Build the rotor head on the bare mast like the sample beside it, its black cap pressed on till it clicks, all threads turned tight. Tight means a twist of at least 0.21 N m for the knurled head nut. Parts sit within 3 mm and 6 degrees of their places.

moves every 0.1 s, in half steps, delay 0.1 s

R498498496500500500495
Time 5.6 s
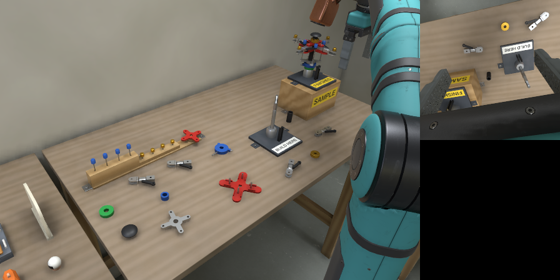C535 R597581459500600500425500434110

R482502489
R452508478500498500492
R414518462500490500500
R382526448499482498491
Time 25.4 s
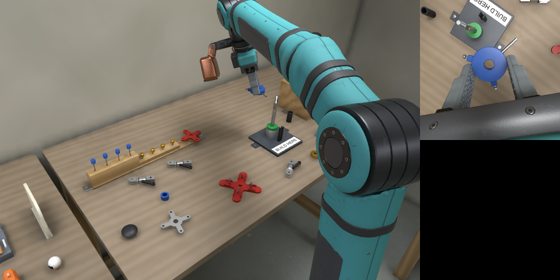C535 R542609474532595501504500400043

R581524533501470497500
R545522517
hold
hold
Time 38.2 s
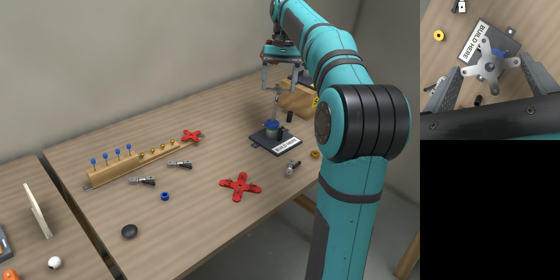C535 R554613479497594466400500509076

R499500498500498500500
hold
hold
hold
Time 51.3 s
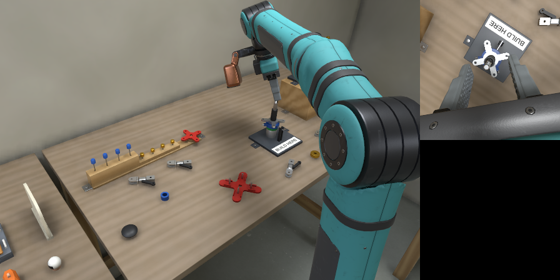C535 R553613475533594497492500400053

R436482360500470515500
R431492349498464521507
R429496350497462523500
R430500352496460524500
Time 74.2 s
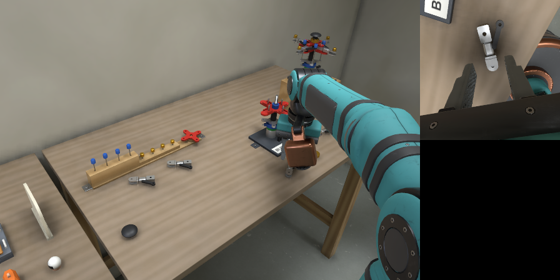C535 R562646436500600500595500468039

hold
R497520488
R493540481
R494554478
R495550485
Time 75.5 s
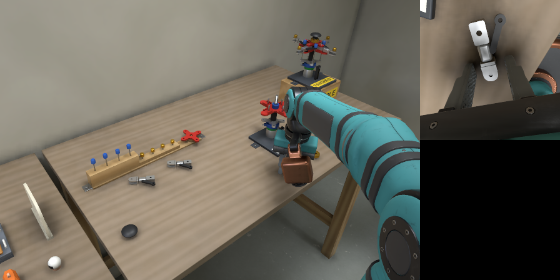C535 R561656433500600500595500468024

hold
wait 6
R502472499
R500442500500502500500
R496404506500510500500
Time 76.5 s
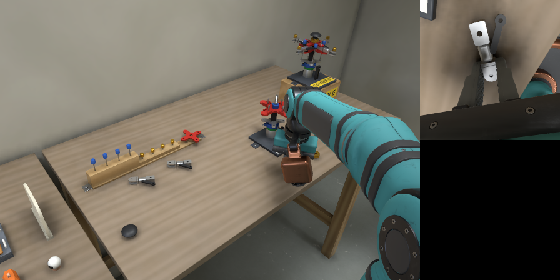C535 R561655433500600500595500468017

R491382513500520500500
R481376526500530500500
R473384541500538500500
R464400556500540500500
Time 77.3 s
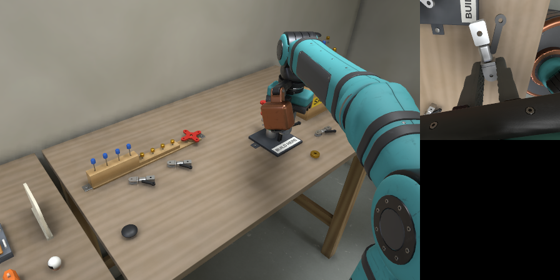C535 R552623448501600500578499438017

R433464603501536502500
R446482584503524501500
R461498560
R478506530
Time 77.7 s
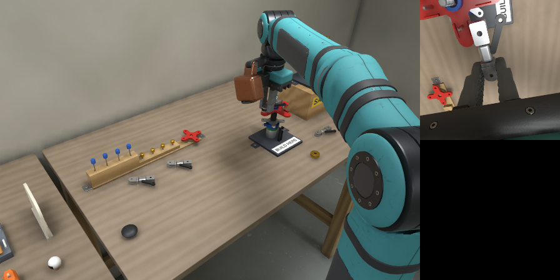C535 R541619464500600500565500424017

R490504511
hold
hold
hold
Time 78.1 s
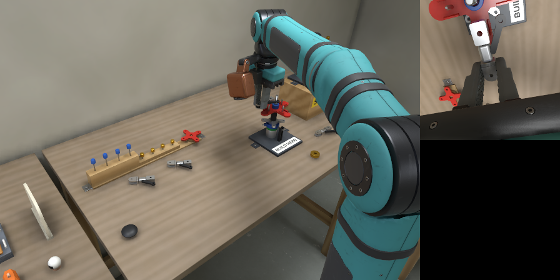C535 R540620467500600500565500424017

R499502498500502500500
R497506499500504500500
R497514499
R497520499
R498526496
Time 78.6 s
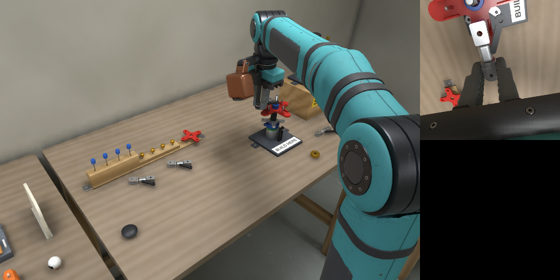C535 R539621467500600500563500423017

R500530496501498502500
R500526496
R501520497
hold
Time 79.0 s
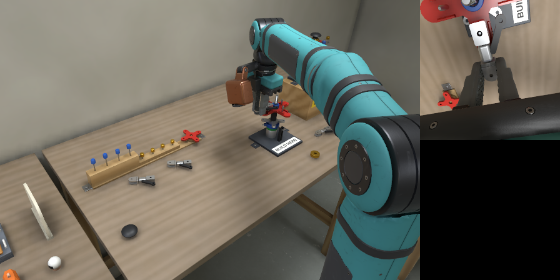C535 R539626467499600500564501423017

hold
hold
R500498496
hold
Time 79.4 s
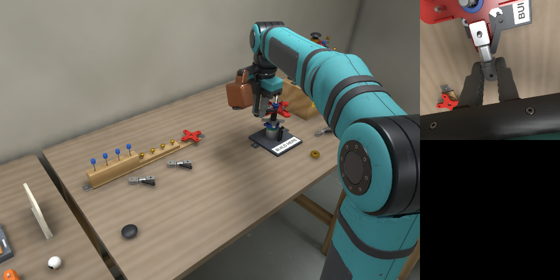C535 R539627467499600500564501423017

hold
hold
R499498498500500500510
hold
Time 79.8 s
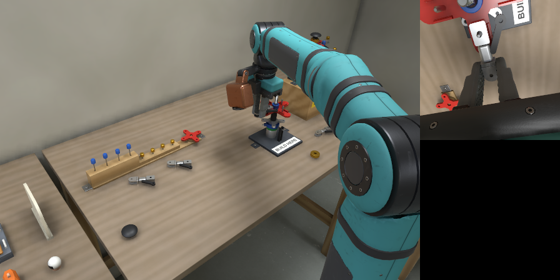C535 R539627467499600501564501423017

hold
hold
hold
hold
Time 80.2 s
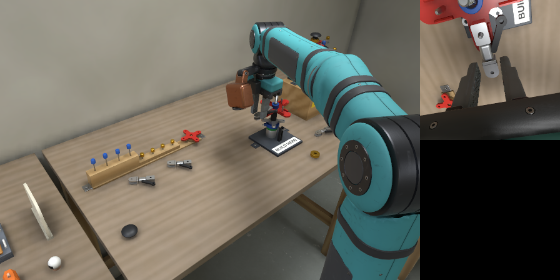C535 R539627467499600500564501423027

hold
R498480496
R493464494500500500503
R468458484500504500500
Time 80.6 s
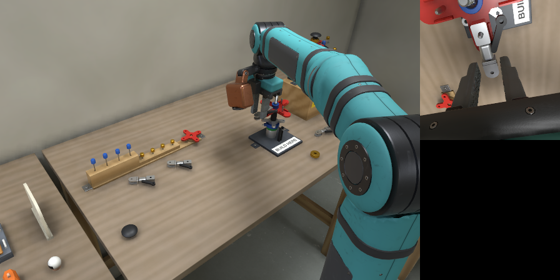C535 R539626467499600500564501423027

R438468469497508503509
R400486455494520507500
R373502444492530512504
R359516437490540516500
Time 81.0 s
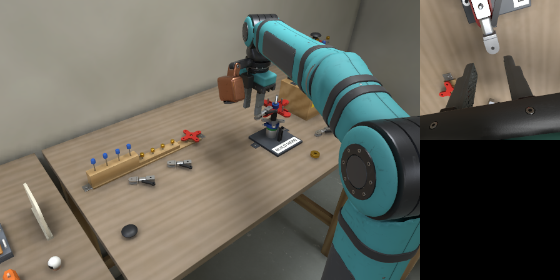C535 R529622462498600499559501419040

R354526435489544518500
R353532433489546520500
R354538435490546522500
R358544435493546523500
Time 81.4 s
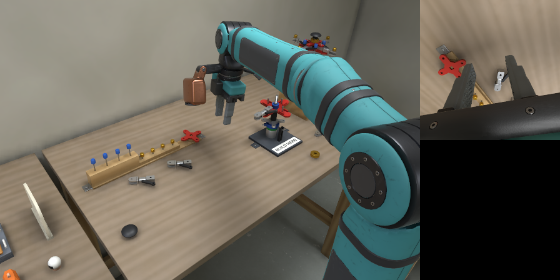C535 R506626453488599495538500408040

R366554438493546523500
R384562448496538520500
R407568459498528514500
R437568472500516509500
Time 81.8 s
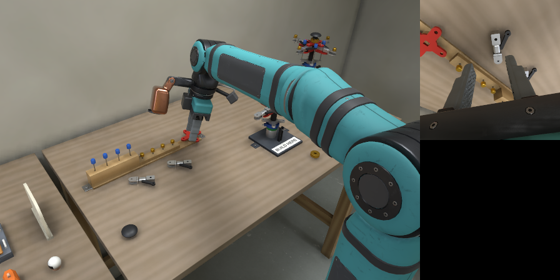C535 R485635444476597496515500401040

R463562482
R482542490
hold
hold
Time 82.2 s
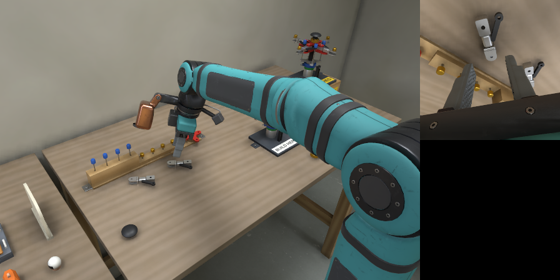C535 R478644441473596497510500401040

hold
hold
R492520497
R483542497
R480556496
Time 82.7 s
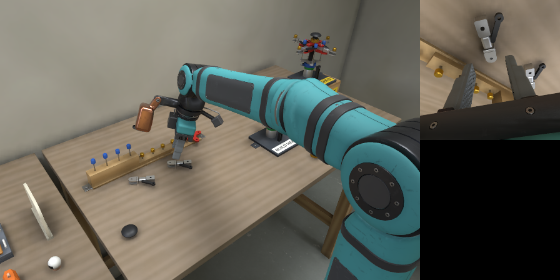C535 R478646441473596497510500401040

R486550498
R494536496
R499522498
hold
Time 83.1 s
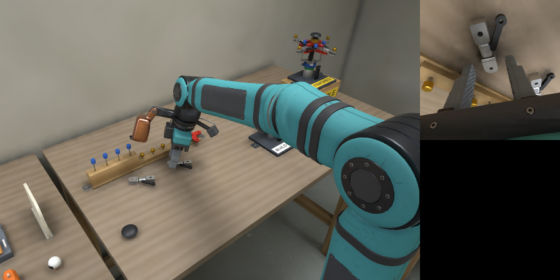C535 R475654440473596497510500401040

R502504499
hold
R501498497501500502460
hold
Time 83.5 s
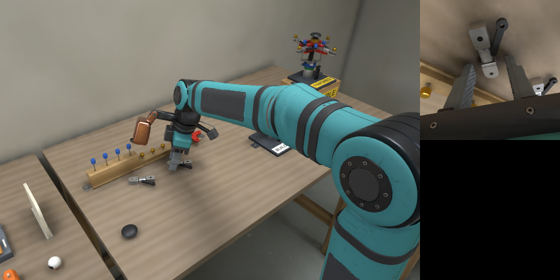C535 R475656440473596497510500401040

hold
hold
hold
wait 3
R502466499
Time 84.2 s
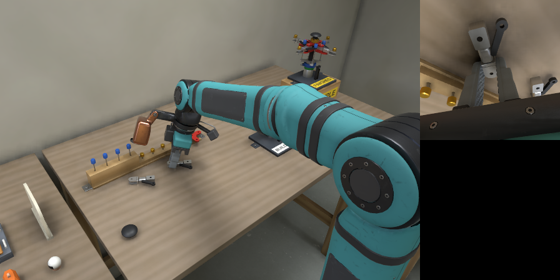C535 R475655440472596498510501401017

R502430499500502500500
R504382500500514500500
R508350503498530501500
R516336506499552503500
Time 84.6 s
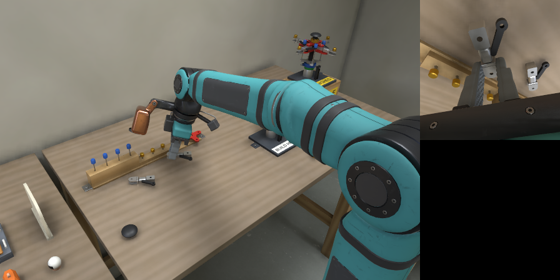C535 R476641441472596499504500400017

R525336511499570503500
R533352515502580504500
R542370520502580504500
R552398527503574503500
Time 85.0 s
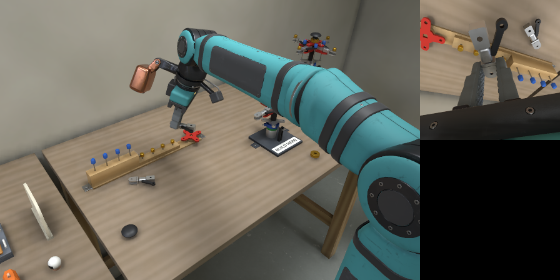C535 R480617443472596510464499407017

R563422533503570503500
R580448540503570503500
R598470550503576503500
R619486562503586501500
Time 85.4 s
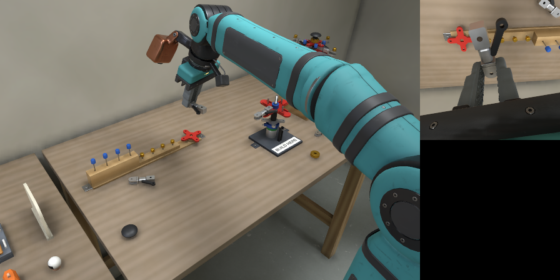C535 R492606449477595521431499428017

R636494572504598500500
R649498577504606500500
R656498581506610499500
R656498582506612499500
